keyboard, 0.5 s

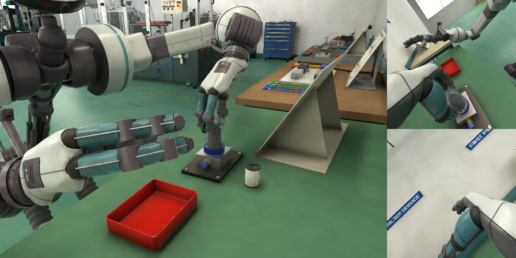R -49 142 337, 92 -5 39, 34 -40 -85, 119, tips 21 -13 152, 30 130 154, 6 130 155. L 51 270 719, -1 100 1, 50 0 87, 45, tips 18 -24 153, 34 -90 154, 9 -89 155. Camera 393, -1 37 93, 100 2 0

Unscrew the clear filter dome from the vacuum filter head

L> f1 i1 q40 x15 thumb 2 3 1 index 0 -3 1 middle 0 -2 1
